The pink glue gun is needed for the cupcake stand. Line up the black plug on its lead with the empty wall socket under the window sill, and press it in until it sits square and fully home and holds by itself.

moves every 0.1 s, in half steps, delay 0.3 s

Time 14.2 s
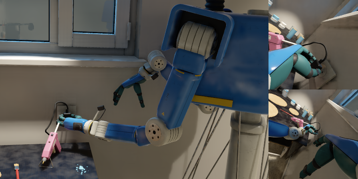C514 R501606606500600500401500513096t515488623i521606624m504606625e590603628 L434626611458504591591498542031t515477624i520430625m504430625e532602522

L498496510e479496498
L499496512e480496500
Le490496502
L501496506
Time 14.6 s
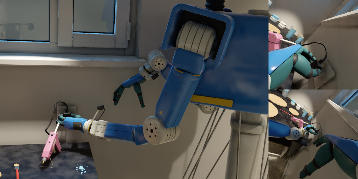C514 R502605606500600500401500513096t515488623i521606624m504606625e590603628 L434626612458504591591498542031t515477624i520430625m504430625e529601522

hold
hold
L500496513t503471490i500518495m501510496
L498496521t505461484i500525492m501514495
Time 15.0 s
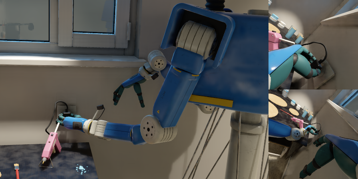C514 R501605606500600500401500513096t515488623i521606624m504606625e590603628 L433626613458504591591498542031t514477624i521431625m504430625e527600522

L497496528t505460483i499526491m500514494e476490515
L496498530t506458482i499527490m500516494
L495496533
L493496538i499528490m501515495e471486524
L492494541e468484521
